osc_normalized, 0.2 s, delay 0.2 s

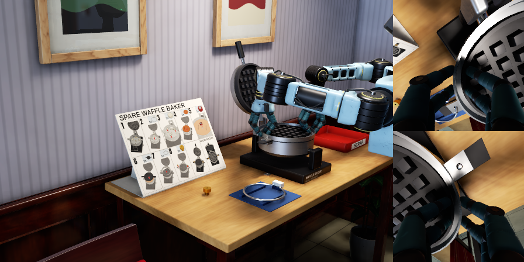R 442 -91 156, 1 1 -100, -54 -84 -2, 9, tips 18 -18 130, 19 8 131, -19 8 130, -19 -19 130. L 555 85 156, 0 -1 -100, -55 -84 1, 13, tips 18 18 130, 19 -11 131, -19 -11 131, -19 18 130. Base. Camera -495 1502 664, 68 -68 -28, -71 -71 1

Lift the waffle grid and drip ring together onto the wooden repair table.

[0.004, -0.003, 0.102, -0.003, 0.002, 0.006, 1.00, 0.000, 0.000, 0.000, 0.000, 0.000, 0.000, 0.000, 0.000, 0.000, 0.000, 0.000, 0.000, -0.005, -0.003, 0.105, -0.002, -0.003, 0.005, 1.00, 0.000, 0.000, 0.000, 0.000, 0.000, 0.000, 0.000, 0.000, 0.000, 0.000, 0.000, 0.000, 0.000, 0.000, 0.000]
